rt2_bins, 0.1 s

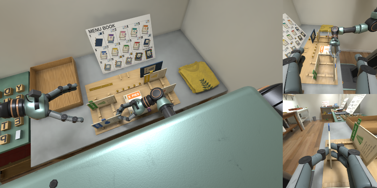R 339 12 103, 1 93 -36, 100 -1 0, 0, tips 0 -7 145, 12 7 146, -12 8 146. L 381 145 317, 0 -87 -50, -100 0 0, 126, tips 0 75 145, 12 -74 147, -12 -74 147. Base. Camera 110 -22 777, 41 -17 -90, -37 -93 0

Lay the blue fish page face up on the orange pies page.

0 128 123 136 128 128 128 255 128 128 128 128 128 128 128 128 128 128 128 128 128 128 128 0 128 128 128 128 128 128 128 128 128 128 128 128
